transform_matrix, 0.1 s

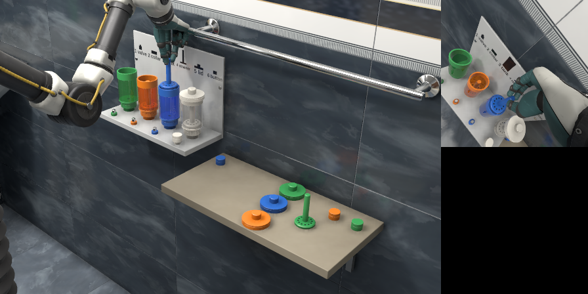R 595 -303 259, 3 0 -100, 99 13 3, 4, tips 15 36 124, 24 55 125, 6 55 125, -10 43 56, -22 42 51. Base. Camera -649 -1080 760, 79 40 -46, 45 -89 2
matrix: -0.133 0.991 0.033 0.595 0.991 0.133 0.001 -0.303 -0.004 0.033 -0.999 0.259; gripper: 0.004; thumb: 0.015 0.036 0.124; index: 0.024 0.055 0.125; middle: 0.006 0.055 0.125; ring: -0.010 0.043 0.056; little: -0.022 0.042 0.051
base: 0.000 0.000 0.000

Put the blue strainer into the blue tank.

matrix: -0.133 0.991 0.035 0.596 0.991 0.133 0.002 -0.303 -0.003 0.035 -0.999 0.254; gripper: 0.000; thumb: 0.016 0.046 0.121; index: 0.023 0.051 0.124; middle: 0.006 0.051 0.123; ring: -0.010 0.044 0.055
